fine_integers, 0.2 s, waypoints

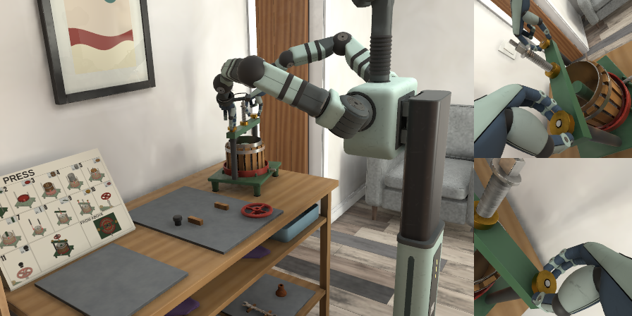R 623 -116 273, -1 0 -100, 96 28 -1, 28, tips 12 18 104, 20 58 105, 5 60 105, -8 34 50. L 568 112 272, 0 0 -100, -53 85 0, 27, tips 12 -20 104, 19 -60 105, 5 -60 104, -9 -34 49. Base. Camera -401 1368 643, 58 -76 -30, -80 -59 -5
62337,-11647,27326,-18806,-25074,166,2824,1167,1832,10427,1980,5842,10499,468,5990,10487,-806,3435,4970,56848,11219,27232,8669,-30149,-9,2747,1239,-1985,10383,1935,-5998,10490,482,-5986,10439,-858,-3398,4949,0,0,0

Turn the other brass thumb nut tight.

62244,-11605,27255,-23981,-20205,227,1375,1498,2531,10326,1921,5421,10435,488,5510,10433,-806,3485,4771,56707,11242,27167,1665,-31321,-58,1231,1382,-3282,10048,1878,-5210,10285,474,-5304,10215,-858,-3442,4872,-6,2,2
